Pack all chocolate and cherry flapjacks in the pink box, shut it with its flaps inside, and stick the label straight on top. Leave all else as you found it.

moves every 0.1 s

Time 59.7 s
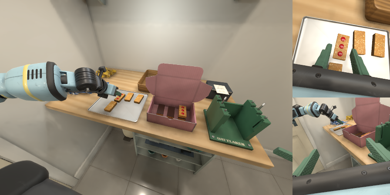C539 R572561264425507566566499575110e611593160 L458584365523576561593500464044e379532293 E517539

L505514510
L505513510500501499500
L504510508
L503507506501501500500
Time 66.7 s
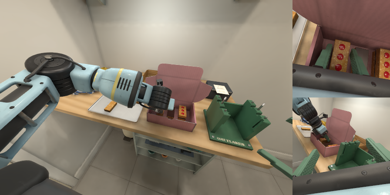C539 R586555285448497585574449544110e615596172 L522590346518575563596500472043e438528314 E517539

R525478531522516479500e506501522
R525474530523517477500e506500525
R525469528525518474500e507499526
R523465526526520472500e507497527
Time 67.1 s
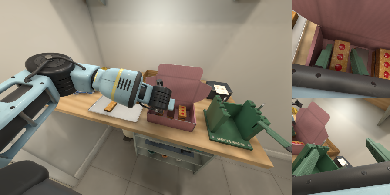C539 R597544298466481592556417504110e618596183 L522590346518575563596500472043e438528314 E517539

R521460523527521470500e507495528
R517456519528522468500e507494530
R513453515529523467500e508492530
R507450510529524466500e508490531
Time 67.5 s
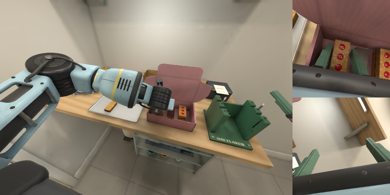C539 R604526307480455587506411456110e621593195 L522590346518575563596500472043e438528314 E517539

R500448505530525465500
R492449499532526463500
R485451495533527463500
R478454491534527463500
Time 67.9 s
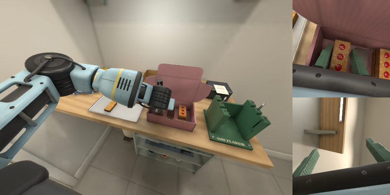C539 R601504307478429567444453432110e624587209 L522590346518575563596500472043e438528314 E517539

R470458487535526462500
R463465484536526462500e509473523
R459473483537525463500e508472522
R456481483538524463500e506472521
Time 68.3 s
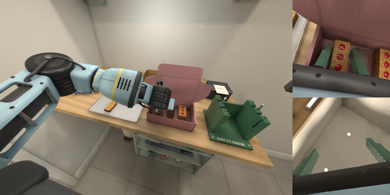C539 R586488301454420538415528456110e627577220 L522590346518575563596500472043e438528314 E517539

R454491484539522463500e505471519
R454500486539519464500e505470517
R457509489538517464500e504470516
R461517492538515465500e504470513
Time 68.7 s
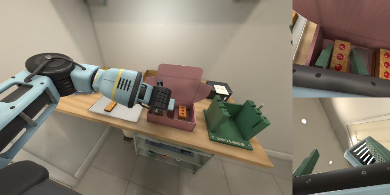C539 R567488295421440514441580512110e629564227 L522590346518575563596500472043e438528314 E517539

R467523495537512465500e503469511
R475528499536509466500e503469508
R483531502534507466500e502470507
R490533505531505467500e502472504
